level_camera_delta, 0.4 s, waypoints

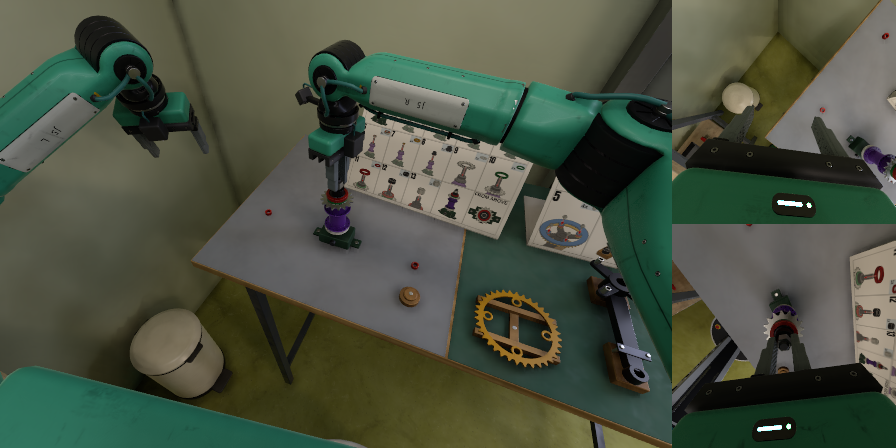R 3 381 475, 0 100 -1, 59 1 80, 21. L -317 338 525, -5 94 34, 99 0 15, 86. Base. Camera 561, 0 73 68, 100 0 0

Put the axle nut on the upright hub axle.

R500502501500588500479 L500500500 B500499500
